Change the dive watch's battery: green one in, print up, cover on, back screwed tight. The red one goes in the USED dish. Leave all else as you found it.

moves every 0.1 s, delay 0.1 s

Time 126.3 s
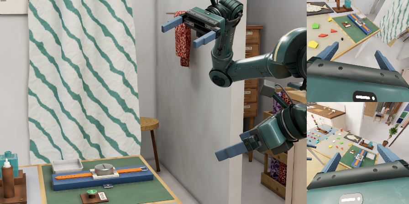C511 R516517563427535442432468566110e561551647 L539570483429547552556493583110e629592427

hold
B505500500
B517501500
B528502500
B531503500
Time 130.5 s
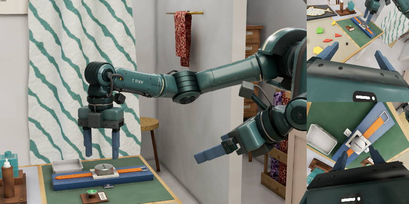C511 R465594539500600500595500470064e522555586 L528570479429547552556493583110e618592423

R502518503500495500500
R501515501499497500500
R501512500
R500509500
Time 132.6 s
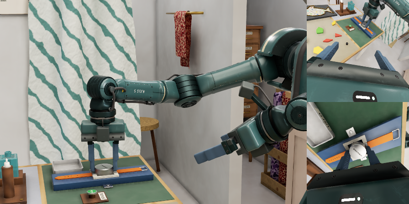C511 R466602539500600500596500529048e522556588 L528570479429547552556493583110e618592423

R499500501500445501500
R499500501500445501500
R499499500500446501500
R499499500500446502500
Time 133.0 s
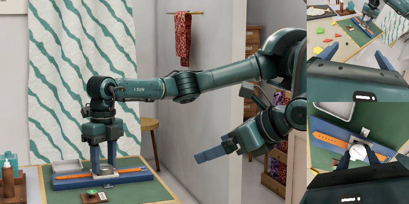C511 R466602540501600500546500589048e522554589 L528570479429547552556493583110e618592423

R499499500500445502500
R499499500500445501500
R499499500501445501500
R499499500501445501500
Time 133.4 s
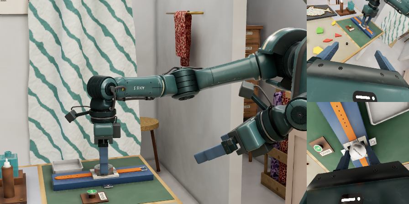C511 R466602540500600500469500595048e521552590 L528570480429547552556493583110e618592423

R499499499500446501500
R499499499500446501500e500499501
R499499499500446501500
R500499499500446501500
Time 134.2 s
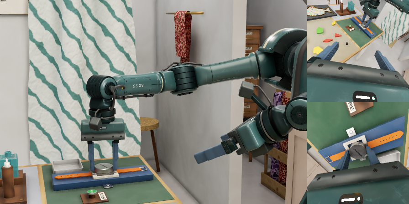C511 R466602540500600501406501467048e520549591 L528570480429547552556493583110e618592423

R500500499499446501500
R500501499499445501500
R500501499500446501500
R500500499500445501500
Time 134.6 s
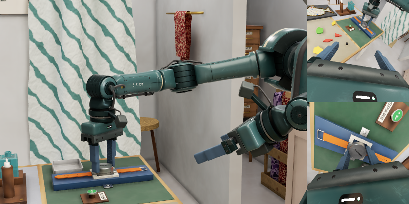C511 R466602540500600500457500410048e520547591 L528570480429547552556493583110e618592423

R500500499500445501500
R500500499500448501500
R500500500500459501500
R500500500500472501510
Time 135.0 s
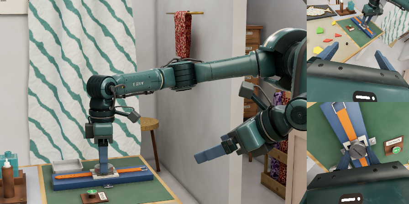C511 R466602540500600500531500405048e520546592 L528570480429547552556493583110e618592423

R500500500500486500509
R500500500500495500500
hold
hold
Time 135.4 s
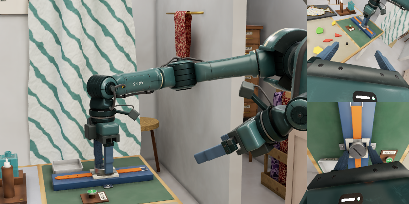C511 R466602539500600499548500412057e520546592 L528570479429547552556493583110e618592423

hold
R500500501500522500500
R500500501500544500500
R500500500500553499500
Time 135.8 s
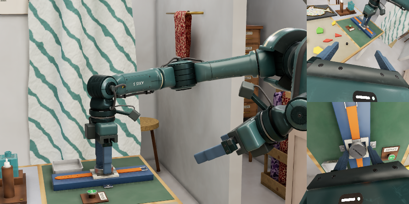C511 R466602540499600500520500402057e520546592 L528570479429547552556493583110e618592423

R500500500499554499500
R500500500499555500500e501507500
R500500500499555500500
R500500499499554499500
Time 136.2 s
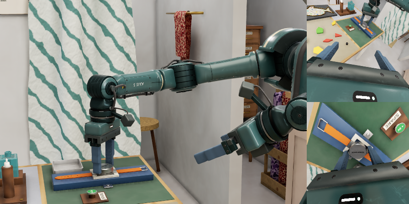C511 R466602540499600500445499417057e520548592 L528570479429547552556493583110e618592423

R500500500499554499500
R500501500500554500500
R500500500500554500500
R500499499499554499500
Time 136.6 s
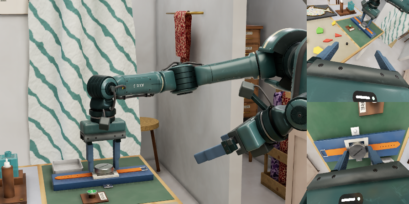C511 R466602540499600500402500481057e521549591 L528570479429547552556493583110e618592423

R500500500499554499500
R500501500500554500500
R500500500500554500500
R501500500499553500500
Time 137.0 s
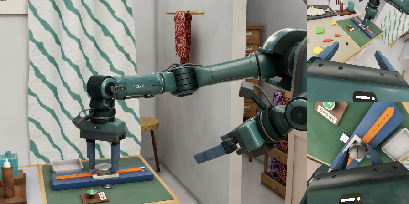C511 R466602539500600500417500555057e521551591 L528570479429547552556493583110e618592423

R500500500499554499500
R500500500499554499500
R500500500500554500500e502508497
R500500500500554500500
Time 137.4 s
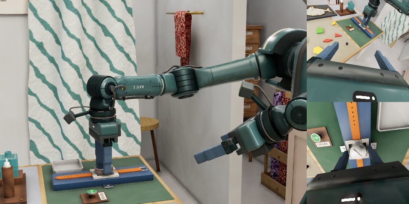C511 R466602540499600500481500598057e521553590 L528570479429547552556493583110e618592423

R500500500499554499500
R500500500499554499500
R500501500500554499500
R500500500500554500500
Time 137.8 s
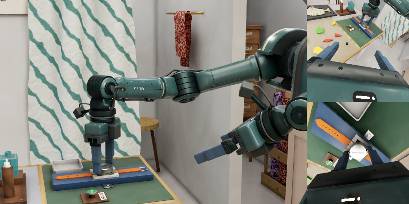C511 R466602540500600500556500583057e522555589 L528570479429547552556493583110e618592423

R500500500500553500500
R500500500499553500500
R500500500499554499500
R500500500499554499500
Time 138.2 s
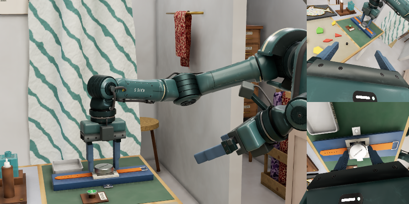C511 R466602540500600499598501519057e522557588 L528570479429547552556493583110e618592423

R500500500500552499500
R500500500500541500500
R500500500500527500479
R501500500500515500500
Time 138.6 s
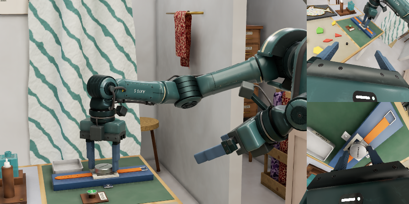C511 R466602540499600500592501461053e523558587 L528570479429547552556493583110e618592423

R501500500500506500500
R500500500
hold
R500500500500500500500
hold
R500500500500497500500
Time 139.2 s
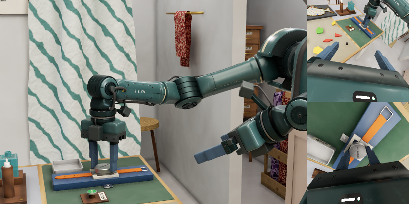C511 R466602540499600500590500456048e523559588 L528570479429547552556493583110e618592423

R500500500500479500500
R500500500500458500500
R500500500500448500500
R500500500501446501500
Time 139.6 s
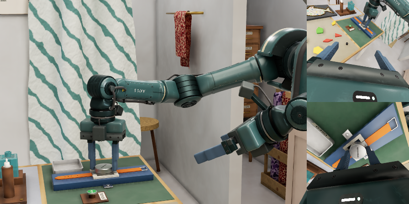C511 R466602540500600499600500503048e522557588 L528570479429547552556493583110e618592423

R500500500501445501500
R499500500501445501500e499498500
R499500500500446501500
R499500500500447501500
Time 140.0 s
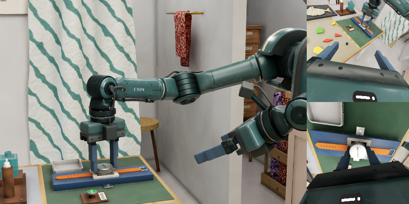C511 R466602540501600500568500573048e522555589 L528570479429547552556493583110e618592423

R499500500500446502500
R499500500500446502500
R500500500500446501500
R500500500500446501500
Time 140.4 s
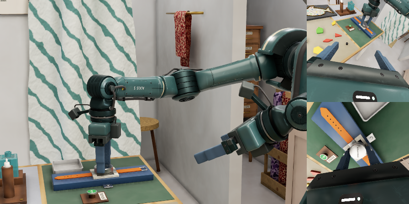C511 R466602540500600500496500600048e521553590 L528570479429547552556493583110e618592423

R500500500500446501500
R500500500501445501500
R500500500501445501500
R500500500500446501500
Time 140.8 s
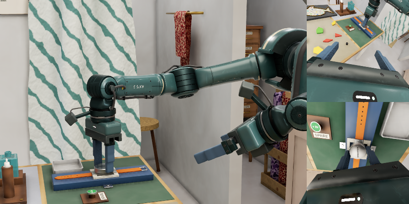C511 R466602540500600500426500568048e521551591 L528570479429547552556493583110e618592423

R500500500500446501500
R500500500500446501500
R500500500501446501500
R500500500501445501500
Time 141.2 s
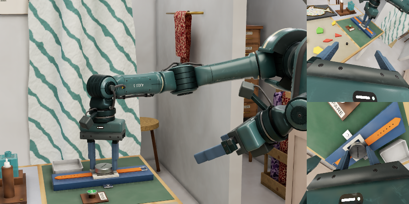C511 R466602540501600500400501496048e520549591 L528570479429547552556493583110e618592423

R499500499500446502500
R499500499500447502500
R499501499500445502500
R499501499500445501500
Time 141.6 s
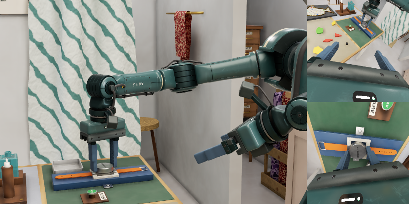C511 R466602540500600500433500426048e520547591 L528570480429547552556493583110e618592423

R500500499500446501500
R500500499500446501500
R500500499500445501500
R500500500500447501500
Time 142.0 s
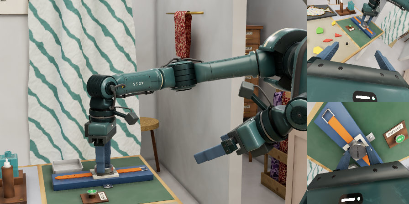C511 R466602540500600500505501400048e520546592 L528570480429547552556493583110e618592423

R500500500500459501500
R500500500500472500510
R500500500500486500509
hold
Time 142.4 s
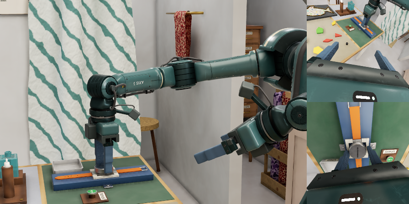C511 R466602539500600500547500412057e520545592 L528570479429547552556493583110e618592423

hold
hold
hold
R500500500499522500500
R500500500499544500500e500506499
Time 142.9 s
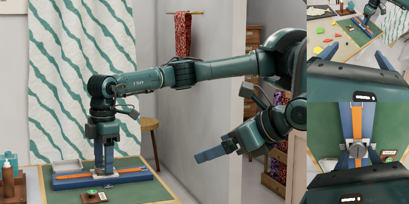C511 R466602540499600500546500411057e520546592 L528570479429547552556493583110e618592423

R500500500499554499500
R500500500499554499500
R499500500500554500500
R500500500500553499500
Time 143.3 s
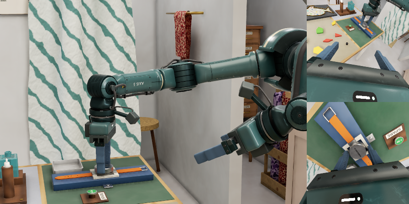C511 R466602540500600499470499405057e520547592 L528570479429547552556493583110e618592423

R500500500499554499500
R500500500499555500500
R500500500499554500500
R500500500500554499500
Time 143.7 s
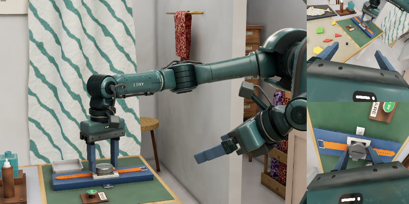C511 R466602540499600500412499453057e520549592 L528570479429547552556493583110e618592423

R500500500500554499500
R500500499499554500500
R501500500499553500500
R500500500499553500500
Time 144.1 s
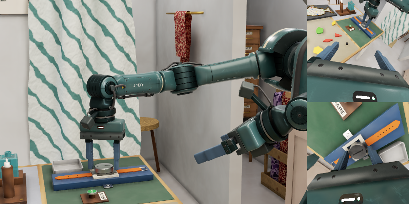C511 R466602539500600500404500530057e521550591 L528570479429547552556493583110e618592423

R500500500500554499500e502507497
R500501500500554499500
R500501500499554499500
R500500500499554500500
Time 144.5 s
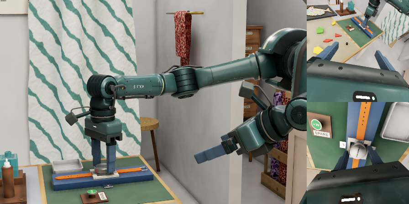C511 R466602540500600500453500588057e521552590 L528570479429547552556493583110e618592423

R500500500500554500500
R500500500500554500500
R500500500499554499500
R500500500499554499500
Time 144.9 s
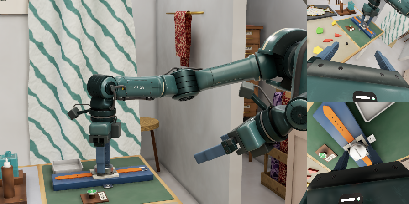C511 R466602540499600500529500596057e522554590 L528570479429547552556493583110e618592423

R500500500500555499500
R500500500500555499500
R500500500500553500500
R500500500499553500500e502508497
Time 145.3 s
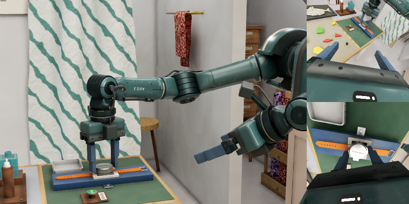C511 R466602540500600500588500547057e522555589 L528570479429547552556493583110e618592423

R500500499499554500500
R500500500499553499500
R500500500500541499500
R500501500500528500479
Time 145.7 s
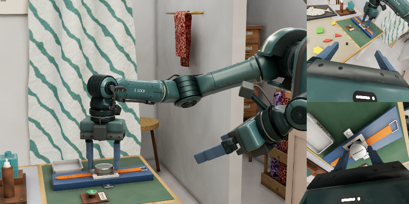C511 R466602540500600499596500473057e523558587 L528570479429547552556493583110e618592423

R501500500500515500500
R500500500500506500500
hold
R500500500500500500500
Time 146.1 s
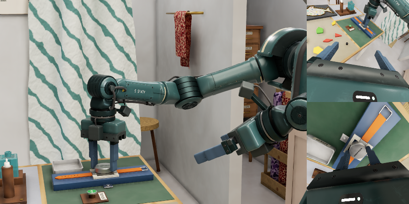C511 R466602540500600500589500455049e523559587 L528570479429547552556493583110e618592423

hold
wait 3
R500499500500478500500
R500499500501456500500
R500499500501447501500
